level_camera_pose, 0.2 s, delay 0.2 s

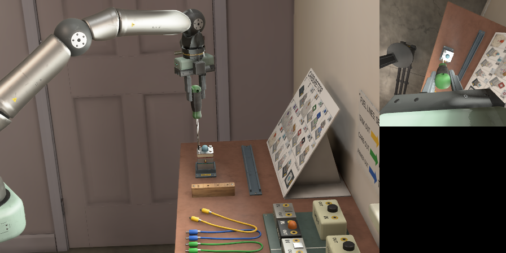R -12 587 1817, 0 100 0, 91 0 41, 32. Base. Camera 845, -2 35 94, 100 5 0
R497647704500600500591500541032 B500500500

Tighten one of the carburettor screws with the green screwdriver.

R497647704499600500520500598026
